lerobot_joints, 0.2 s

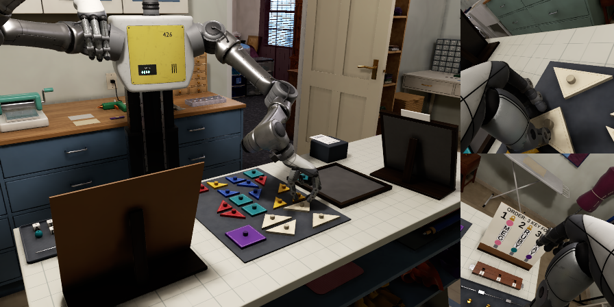R joints 73 72 -29 115 -102 102 -126, 531 -240 1318, 0 0 -100, 100 0 0, 104, tips 9 -10 133, 25 112 135, 7 113 135, -11 113 131. L joints 45 37 -60 82 25 -96 115, 699 311 867, 0 0 -100, -42 -91 0, 24, tips 15 -31 134, 25 -71 136, 7 -71 135, -11 -44 71. Torso joints 825. Base. Camera 1603 -327 1423, -86 37 -35, 39 92 0
{"right_j1.pos": 72.5, "right_j2.pos": 71.6, "right_j3.pos": -28.6, "right_j4.pos": 115.3, "right_j5.pos": -102.2, "right_j6.pos": 102.1, "right_j7.pos": -126.4, "right_grip.pos": 100, "right_thumb_x.pos": 8.8, "right_thumb_y.pos": -10.0, "right_thumb_z.pos": 133.1, "right_index_x.pos": 24.9, "right_index_y.pos": 112.2, "right_index_z.pos": 134.9, "right_middle_x.pos": 6.5, "right_middle_y.pos": 112.7, "right_middle_z.pos": 135.3, "right_ring_x.pos": -11.4, "right_ring_y.pos": 113.1, "right_ring_z.pos": 131.3, "left_j1.pos": 45.1, "left_j2.pos": 37.4, "left_j3.pos": -60.3, "left_j4.pos": 82.3, "left_j5.pos": 25.0, "left_j6.pos": -95.7, "left_j7.pos": 115.4, "left_grip.pos": 23, "left_thumb_x.pos": 15.3, "left_thumb_y.pos": -30.7, "left_thumb_z.pos": 133.8, "left_index_x.pos": 25.4, "left_index_y.pos": -70.6, "left_index_z.pos": 135.5, "left_middle_x.pos": 7.2, "left_middle_y.pos": -70.9, "left_middle_z.pos": 135.1, "left_ring_x.pos": -10.9, "left_ring_y.pos": -43.5, "left_ring_z.pos": 71.1, "t1.pos": 825.2, "forward.pos": 0.0, "left.pos": 0.0, "turn_left.pos": 0.0}

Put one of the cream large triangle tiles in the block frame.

{"right_j1.pos": 72.5, "right_j2.pos": 71.6, "right_j3.pos": -28.6, "right_j4.pos": 115.3, "right_j5.pos": -102.2, "right_j6.pos": 102.1, "right_j7.pos": -126.4, "right_grip.pos": 100, "right_thumb_x.pos": 8.8, "right_thumb_y.pos": -9.9, "right_thumb_z.pos": 133.1, "right_index_x.pos": 24.9, "right_index_y.pos": 112.2, "right_index_z.pos": 134.9, "right_middle_x.pos": 6.5, "right_middle_y.pos": 112.7, "right_middle_z.pos": 135.4, "right_ring_x.pos": -11.4, "right_ring_y.pos": 113.1, "right_ring_z.pos": 131.4, "left_j1.pos": 44.7, "left_j2.pos": 36.6, "left_j3.pos": -60.7, "left_j4.pos": 80.2, "left_j5.pos": 24.3, "left_j6.pos": -94.0, "left_j7.pos": 115.4, "left_grip.pos": 16, "left_thumb_x.pos": 16.3, "left_thumb_y.pos": -34.7, "left_thumb_z.pos": 133.8, "left_index_x.pos": 25.4, "left_index_y.pos": -65.6, "left_index_z.pos": 135.5, "left_middle_x.pos": 7.2, "left_middle_y.pos": -65.9, "left_middle_z.pos": 135.1, "left_ring_x.pos": -10.9, "left_ring_y.pos": -43.1, "left_ring_z.pos": 71.4, "t1.pos": 825.2, "forward.pos": 0.0, "left.pos": 0.0, "turn_left.pos": 0.0}
